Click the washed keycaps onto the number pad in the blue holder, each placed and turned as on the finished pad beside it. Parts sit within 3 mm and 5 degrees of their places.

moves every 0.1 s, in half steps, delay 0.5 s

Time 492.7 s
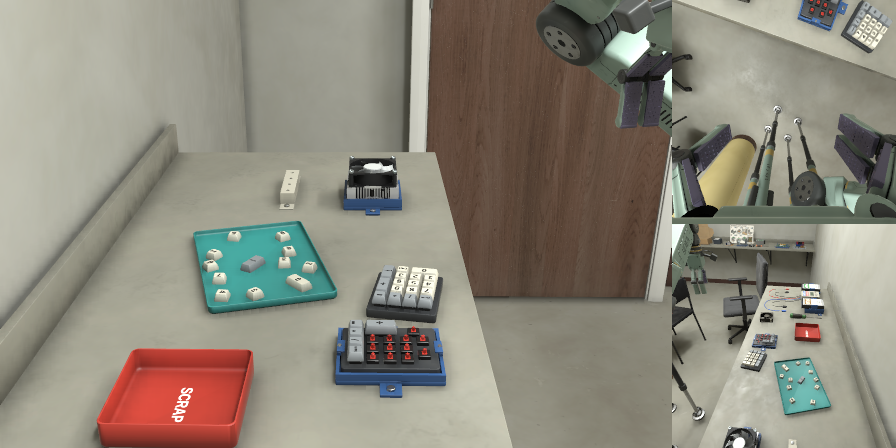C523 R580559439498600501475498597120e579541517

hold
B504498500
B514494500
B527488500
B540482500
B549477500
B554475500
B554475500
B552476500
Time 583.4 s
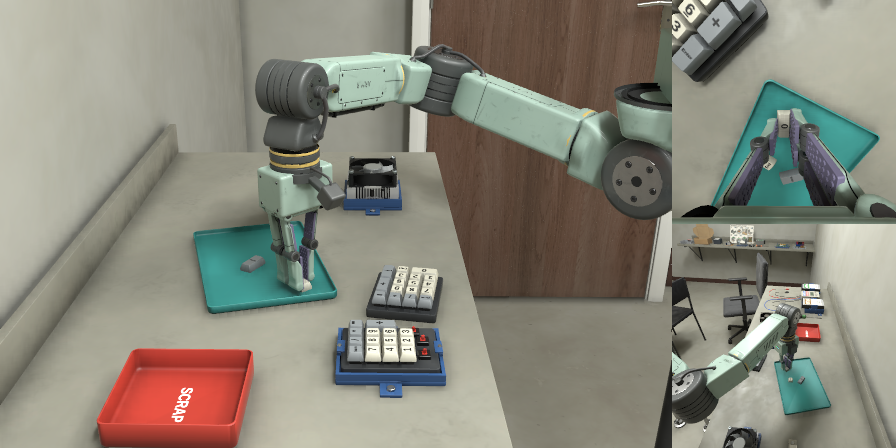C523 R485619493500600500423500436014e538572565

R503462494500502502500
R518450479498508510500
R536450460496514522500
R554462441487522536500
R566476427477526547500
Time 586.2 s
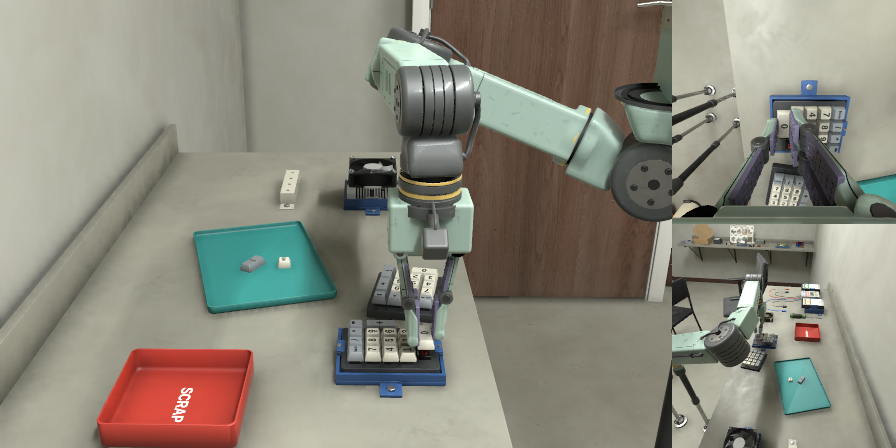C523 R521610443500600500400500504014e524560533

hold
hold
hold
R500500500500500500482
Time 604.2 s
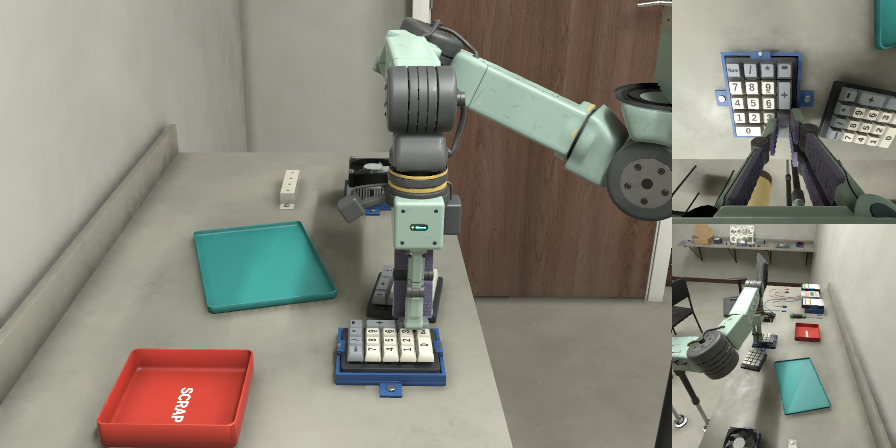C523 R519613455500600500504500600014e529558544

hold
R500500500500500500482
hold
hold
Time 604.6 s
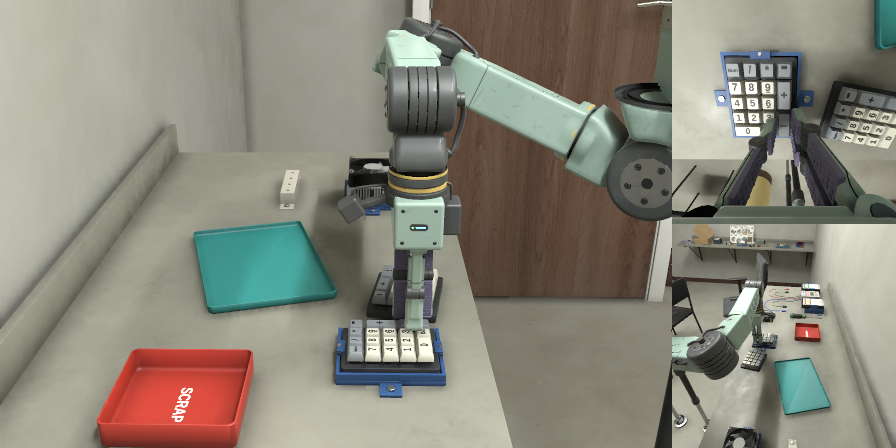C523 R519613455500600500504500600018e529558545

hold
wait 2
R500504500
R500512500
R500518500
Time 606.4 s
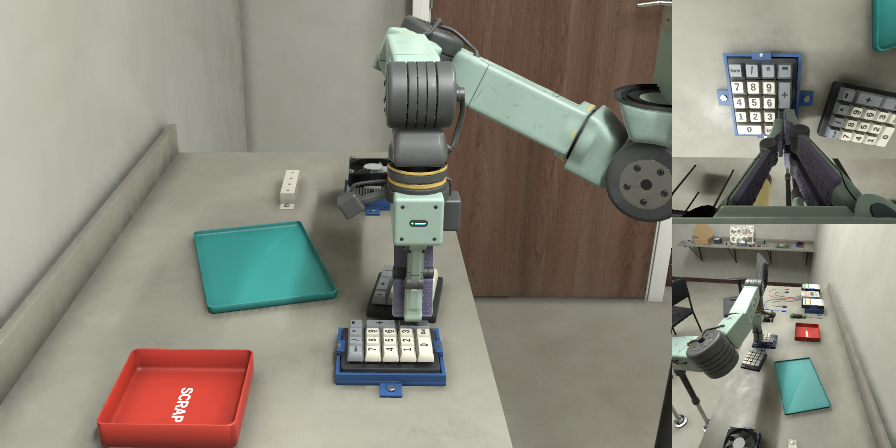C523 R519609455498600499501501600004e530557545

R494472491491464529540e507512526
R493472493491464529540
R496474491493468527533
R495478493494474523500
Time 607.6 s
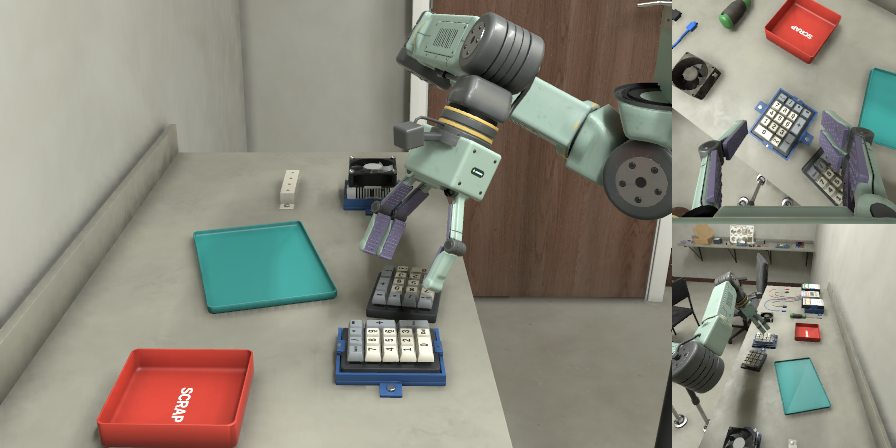C523 R516596451457587474446500584089e536558556

hold
hold
hold
hold
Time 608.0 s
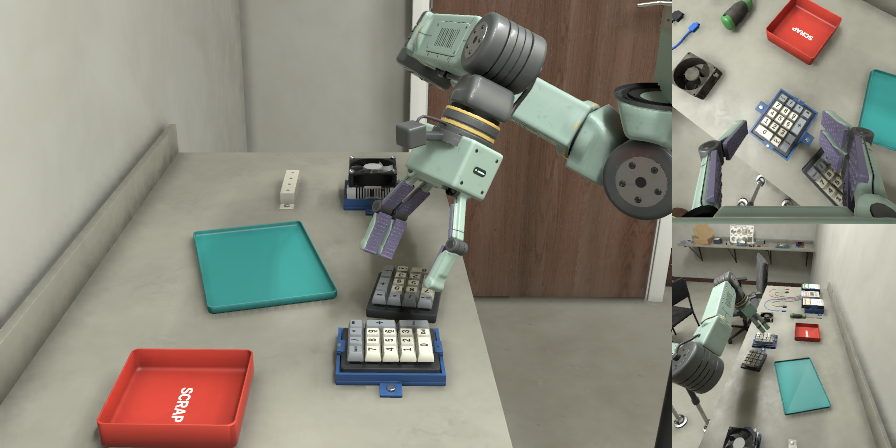C523 R516596451458587474447500585089e536558556

hold
hold
hold
hold
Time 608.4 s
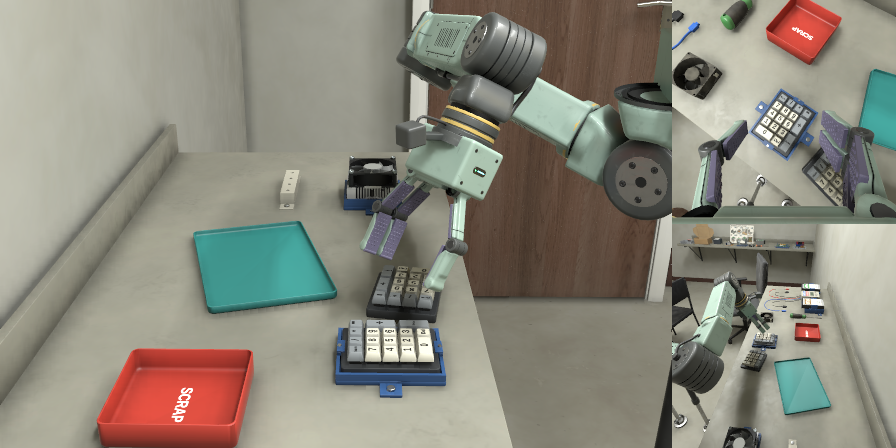C523 R516596451458587474447500585089e536558556

done
